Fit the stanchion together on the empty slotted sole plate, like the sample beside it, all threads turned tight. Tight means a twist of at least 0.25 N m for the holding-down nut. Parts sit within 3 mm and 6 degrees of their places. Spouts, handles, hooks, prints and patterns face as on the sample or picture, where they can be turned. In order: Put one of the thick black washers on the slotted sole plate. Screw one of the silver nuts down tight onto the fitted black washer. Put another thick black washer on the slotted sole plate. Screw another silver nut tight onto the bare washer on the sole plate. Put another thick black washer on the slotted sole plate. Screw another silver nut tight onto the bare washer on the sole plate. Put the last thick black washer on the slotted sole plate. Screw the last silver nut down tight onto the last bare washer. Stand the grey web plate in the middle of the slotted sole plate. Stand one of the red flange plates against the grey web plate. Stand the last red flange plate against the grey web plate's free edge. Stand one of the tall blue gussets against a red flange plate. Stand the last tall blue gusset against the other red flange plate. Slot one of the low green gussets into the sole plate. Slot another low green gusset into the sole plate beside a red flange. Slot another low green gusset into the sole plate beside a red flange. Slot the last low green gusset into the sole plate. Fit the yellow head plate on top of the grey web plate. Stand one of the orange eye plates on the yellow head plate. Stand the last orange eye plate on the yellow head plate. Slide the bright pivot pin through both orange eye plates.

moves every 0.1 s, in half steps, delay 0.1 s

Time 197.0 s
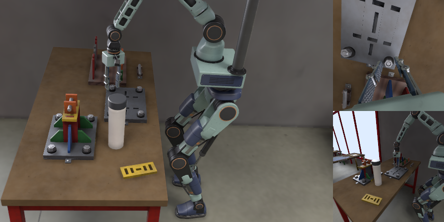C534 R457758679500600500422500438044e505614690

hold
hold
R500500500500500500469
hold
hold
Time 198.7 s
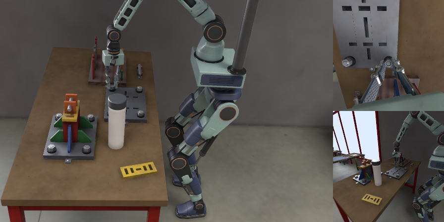C534 R457758679501600500403501476023e505614687

R501500498500606500500
R503500499500606500500
R503500499497606501500
R504500498500606500500
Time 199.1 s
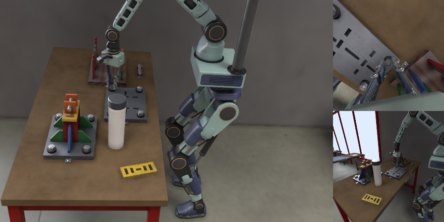C534 R457758680501600500416501554023e505614678

R504500498500606500500
R504500498498608499500
R505500496498606499500e505508456
R505500496500606500500
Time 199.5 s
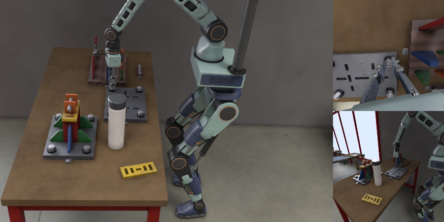C534 R457758680500600500480501598023e506615670

R505500496498606499500
R506500494498608499500
R506500494498608499500
R504500493498606499500
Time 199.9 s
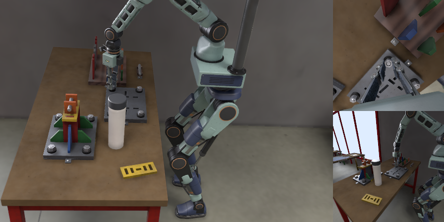C534 R457758680500600500557500582023e507618661

R504500493498606499500
R505500492498606499500e506520457
R505500492497606501500e508520458
R505500492497608501500
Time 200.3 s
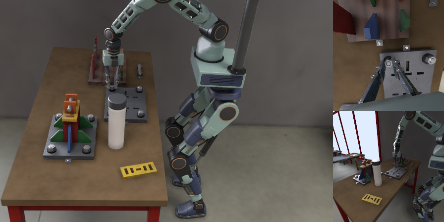C534 R457758680500600500599500517023e508622652

R504500490497608501500
R504500490497606501500
R504500490497608501500
R503500492497608501500
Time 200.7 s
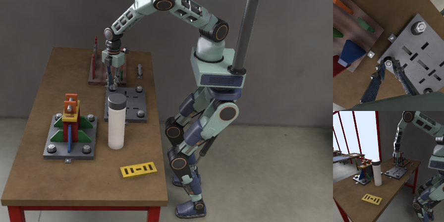C534 R457758680500600500580500440023e509627644

R503500492497606501500e507524467
R503500492499582502500
R503500492499542502500
hold
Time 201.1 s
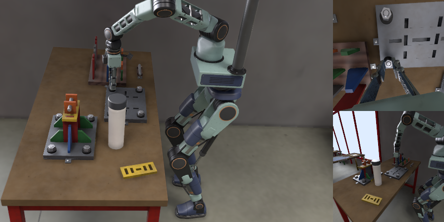C534 R457758680501600500526500403023e510632637

hold
R503500492499498502521
hold
hold
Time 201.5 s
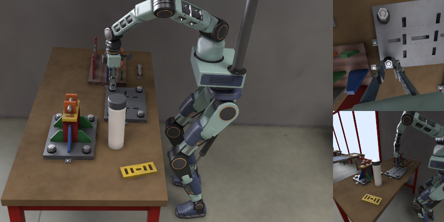C534 R457758680500600500523500403026e510633637

hold
hold
hold
R500500500500492500500
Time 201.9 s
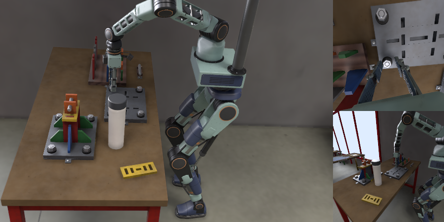C534 R457758679500600500524500403044e510632637

R500500500500454500500
R499500502500414500500
R499500502500396500500
R499500502500392500500e495478530
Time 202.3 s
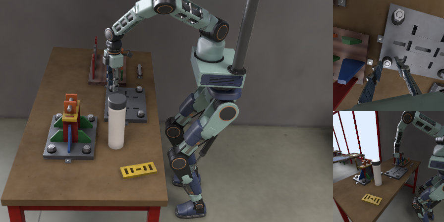C534 R457758679500600500563500422044e510629640

R500500500500394500500
R500500500500392500500
R500500500500392500500
R500500500500392500500
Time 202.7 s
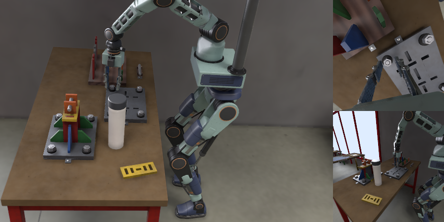C534 R457758679500600500600500491044e509625647

R500498500499394502500e496480536
R499498502499394502500
R499500502500394500500
R500500500500392500500
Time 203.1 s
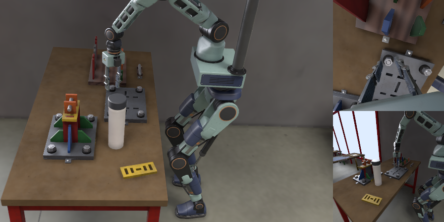C534 R457758679500600499576501565044e507620655

R500500500502392501500
R502500501502394501500
R500500500500394500500
R499500502500394500500
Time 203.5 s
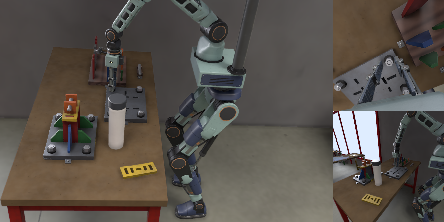C534 R457758679500600500505500600044e506617664

R499500502500394500500
R500500500500394500500
R500500500500394500500e497496534
R500500500500392500500
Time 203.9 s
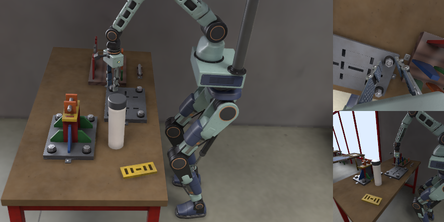C534 R457758679500600499432501573044e505615674

R500500500500394500500
R501500503502394501500
R500500500502394501500
R500500500500392500500
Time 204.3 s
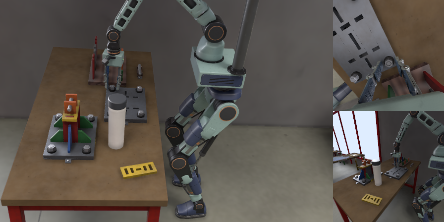C534 R457758680500600500400500501044e505614682

R500500500500394500500
R500500500500402500500
R500500500500438500500
hold
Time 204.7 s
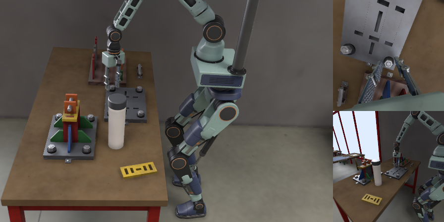C534 R457758679500600500426500433044e504615690

hold
R501500498500502500469
hold
hold
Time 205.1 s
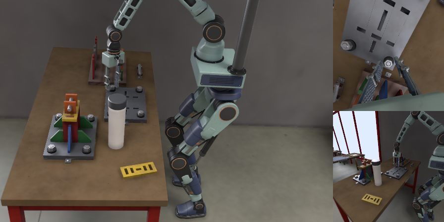C534 R457758679500600500428500430038e504615692

hold
hold
hold
hold
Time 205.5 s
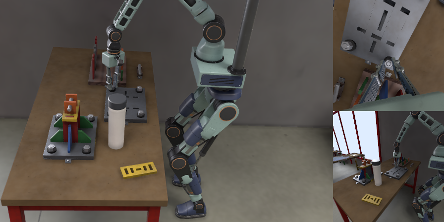C534 R457758679500600500428500430023e504615691

hold
R500500500500506500500
R500500500500544500500e501498477
R500500500500584500500
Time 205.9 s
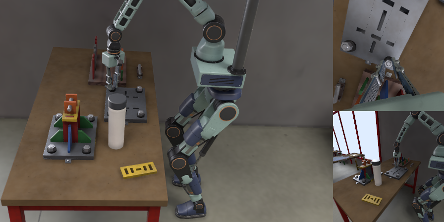C534 R457758679500600500424500435023e504615691

R500500500498604499500
R500500500498608499500
R501500498498606499500
R503500499497606501500
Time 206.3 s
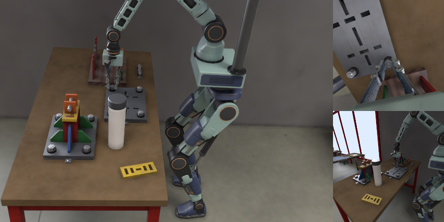C534 R457758679501600500400501506023e505614683

R503500499497608501500e504500457
R503500499498606499500
R504500498500606500500
R504498498500606500500
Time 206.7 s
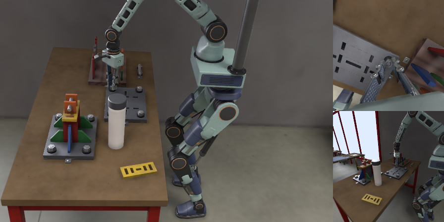C534 R457758680500600500435500576023e505615674

R504498498498606499500
R505498496498608499500
R505498496498606499500
R506498494498608499500
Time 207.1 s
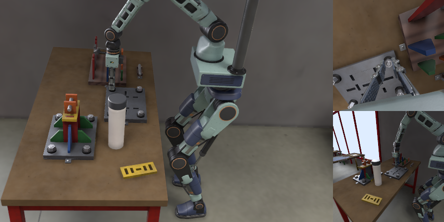C534 R457759680500600500510500599023e506617666

R506498494498606499500
R506498494498606499500
R505498492497608501500e509516456
R505498492497606501500
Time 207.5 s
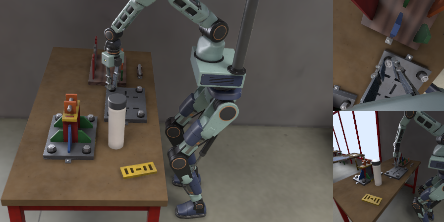C534 R457759680500600500579500562023e507620657

R505498492497606501500
R505498492497606501500
R504498490497608501500
R504498490497606501500
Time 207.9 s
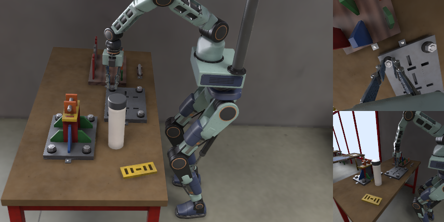C534 R457759681500600500599500487023e508624648

R504498490497608501500e508522462
R504498490497606501500
R504498490499606502500
R501498491499600502500
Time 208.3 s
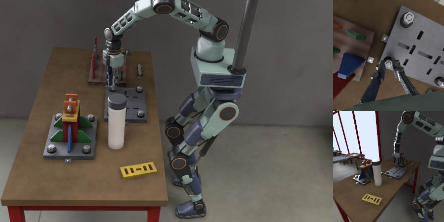C534 R457759680501600500559500419023e509630641

R501498491499564502500
R503498492498528499500
hold
hold
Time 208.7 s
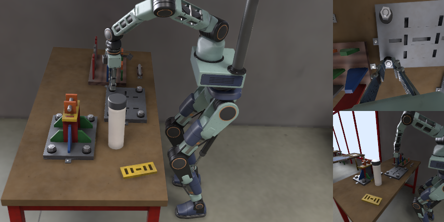C534 R457759680500600501528500404024e510632637

R503498492498508499513
hold
hold
R503500499
R502498501
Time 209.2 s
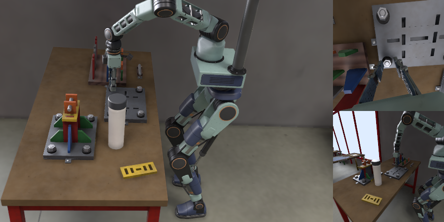C534 R457758679500600500526500403037e510632637

R502478501500502500500
R500454504500502500490
R494430517e520468506
R484414532e516466515
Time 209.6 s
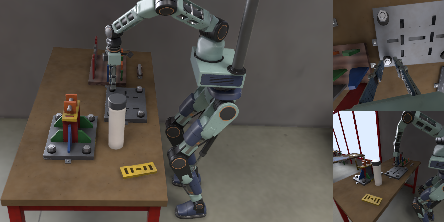C534 R457753680500600500524500403036e512629637

R478408545500490500500e509464527
R474414555500478500500
R468428565500460500500
R465444573501444498500
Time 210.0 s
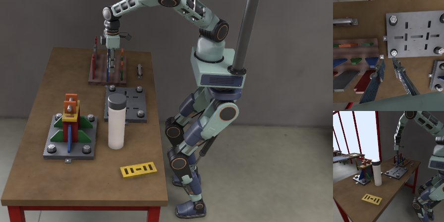C534 R453735688500600500532500405027e514621643

R464462574501434498500
R463474573500430500500
R462482575500428500500
R464486574502428501500e470506562
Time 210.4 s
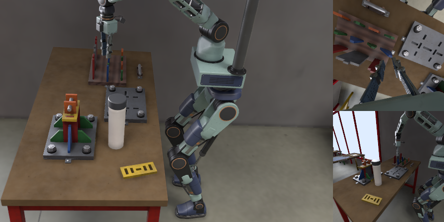C534 R445725704501600500571499430027e509618657

R464490574502428501500e471510560
R463492573500428500500e470514566
R460496581499434502500e469520571
R459500583499442502500e470528573
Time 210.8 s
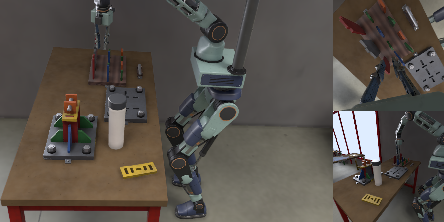C534 R437723720501600500597499477027e502620671

R462504578502460501500
R466506564502478501500
R479510541501490503500
R490512520
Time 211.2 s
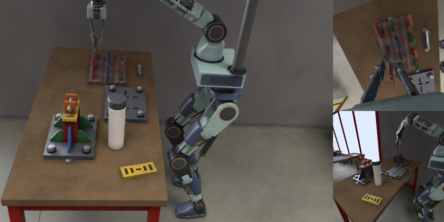C534 R429723736501600500600499508027e495627685

R496508507
R499502502500502500500
hold
hold
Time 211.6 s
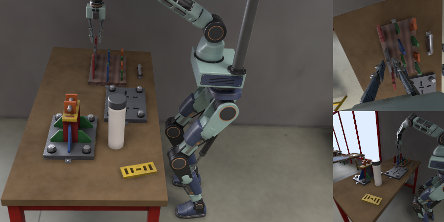C534 R427725739500600500600500509027e494629688

hold
R497512486500504500500
R493524477500506500500
R493534481
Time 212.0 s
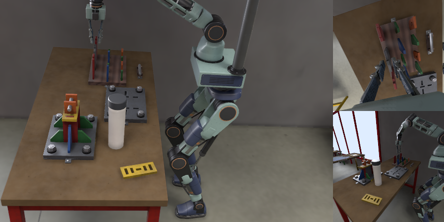C534 R427727738500600500600500507027e494629687

R497538493500502500500
R500542500
R500540500
R500526500
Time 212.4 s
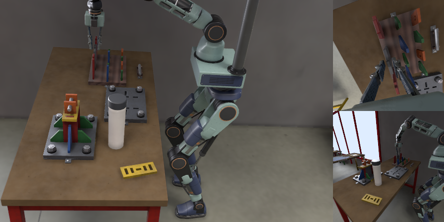C534 R426735736500600500600500505027e492633686

R502512501
hold
R500502500
hold
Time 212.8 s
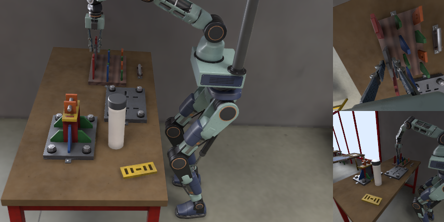C534 R427738736500600500600500505027e491634687

R500500500500500500473
hold
hold
hold
hold
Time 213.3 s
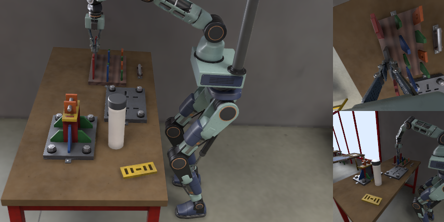C534 R427738736500600500600500505010e491634687

hold
hold
hold
hold
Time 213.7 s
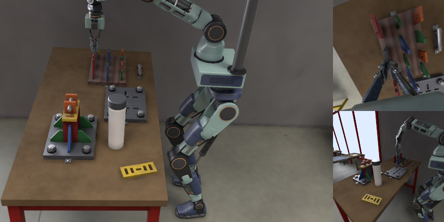C534 R427738736500600500600500505009e491634687

hold
R500480500
R501460498
R511432490
R526406478500498500500
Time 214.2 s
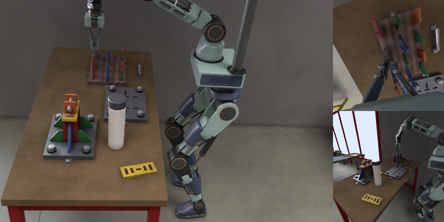C534 R427734736500600500600500506009e492633686

R540400464e544432461
R550404456499502502500
R558410447500504500500
R560414443500506500500
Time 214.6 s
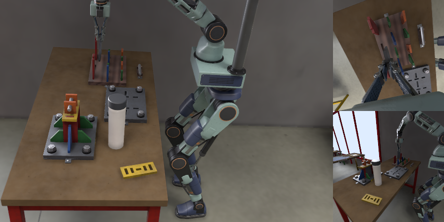C534 R436715728500600500600500505009e501619679

R563432431500508500500
R566452423498510499500
R567480414498512499500
R565504413498510499500e564466455
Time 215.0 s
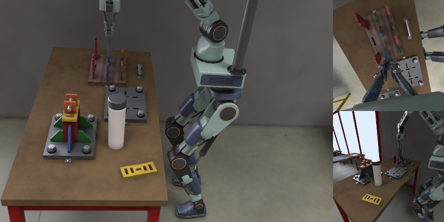C534 R450704712500600500600500499009e518605669

R563522409498508499500e556476457
R556528408e551482464
R551532409e544488469
R549534405499502497500e538492470
